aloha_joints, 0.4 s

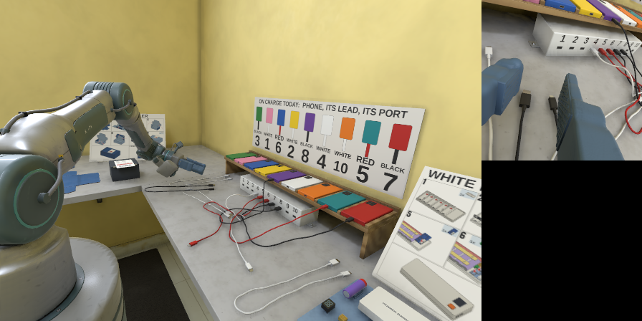R joints -83 68 63 -70 84 -54, 346 633 86, 91 -26 -32, -24 -97 10, 40. Torso joints 143. Base. Camera 303 -360 426, 21 94 -28, 98 -20 4
[-1.443, 1.186, 1.102, -1.226, 1.461, -0.950, 0.44, 0.143, 0.000, 0.000, 0.000]

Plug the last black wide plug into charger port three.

[-1.439, 1.299, 0.957, -1.193, 1.487, -0.975, 0.44, 0.143, 0.000, 0.000, 0.000]
